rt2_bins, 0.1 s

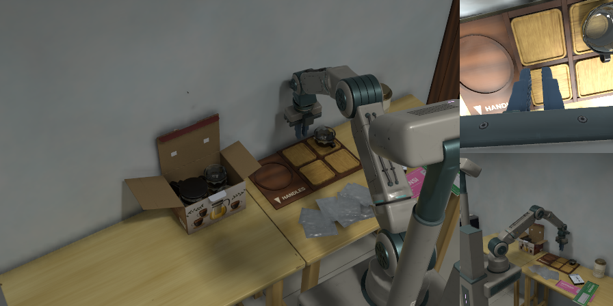R 684 -145 887, 6 -4 -100, -10 -99 3, 12. Base. Camera -489 733 2214, 64 -33 -70, -49 -87 -3

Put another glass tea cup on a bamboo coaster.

0 127 143 133 130 128 108 227 128 128 128
